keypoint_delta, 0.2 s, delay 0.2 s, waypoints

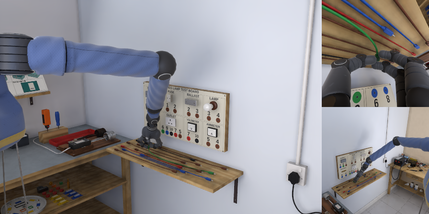R -77 715 1913, -10 84 53, -96 -23 18, 0, tips 0 -9 158, 15 17 161, -15 1 158. Base. Camera 1577, 0 24 97, 100 1 0

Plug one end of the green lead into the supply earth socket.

R472468502535502493537506499t500516489i500483491m500490494 B499500501
